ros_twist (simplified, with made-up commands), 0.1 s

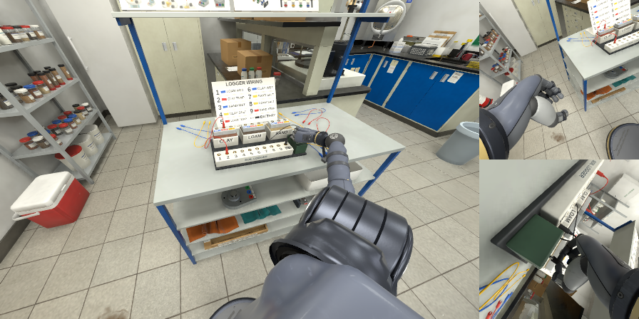R 399 -809 97, 64 -73 -24, 72 68 -13, 0, tips 17 35 106, 19 54 109, 7 45 62, -10 43 56, -22 41 51. L 501 201 302, -17 -30 -94, -87 50 0, 26, tips 15 -26 124, 21 -67 125, 4 -67 125, -12 -68 122, -28 -70 109. Base. Head -46 42. Camera 108 -60 570, 52 -53 -67, -72 -70 0

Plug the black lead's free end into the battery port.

right_twist: {linear: {x: 0.000, y: -0.002, z: -0.012}, angular: {x: 0.00, y: 0.00, z: 0.00}}
right_gripper: {position: 0.000}
right_thumb: {thumb_x: 0.000, thumb_y: 0.000, thumb_z: 0.000}
right_index: {index_x: 0.000, index_y: 0.000, index_z: 0.000}
right_middle: {middle_x: 0.000, middle_y: 0.000, middle_z: 0.000}
right_ring: {ring_x: 0.000, ring_y: 0.000, ring_z: 0.000}
right_little: {little_x: 0.000, little_y: 0.000, little_z: 0.000}
left_twist: {linear: {x: 0.000, y: 0.000, z: 0.000}, angular: {x: 0.00, y: 0.00, z: 0.00}}
left_gripper: {position: 0.026}
left_thumb: {thumb_x: 0.000, thumb_y: 0.000, thumb_z: 0.000}
left_index: {index_x: 0.000, index_y: 0.000, index_z: 0.000}
left_middle: {middle_x: 0.000, middle_y: 0.000, middle_z: 0.000}
left_ring: {ring_x: 0.000, ring_y: 0.000, ring_z: 0.000}
left_little: {little_x: 0.000, little_y: 0.000, little_z: 0.000}
cmd_vel: {linear: {x: 0.000, y: 0.000}, angular: {z: 0.00}}
head: {pan: 0.00, tilt: 0.00}
